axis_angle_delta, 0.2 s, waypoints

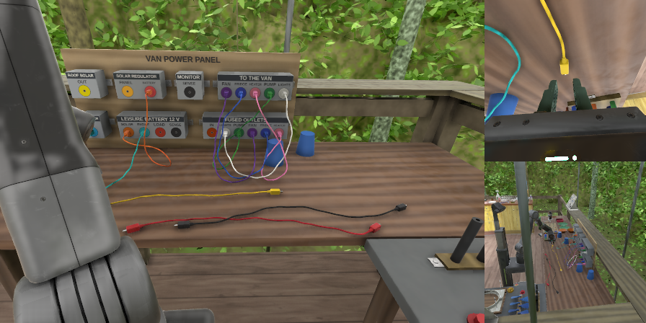R 477 306 53, 15 51 -85, -96 29 0, 24. Base. Camera -136 -151 443, 89 -7 -46, -7 -100 2

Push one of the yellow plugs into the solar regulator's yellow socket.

position: 0.0 0.1 -0.5; rotation: -0.08 0.08 -0.99 0.5
base: 0.0 0.0 0.0
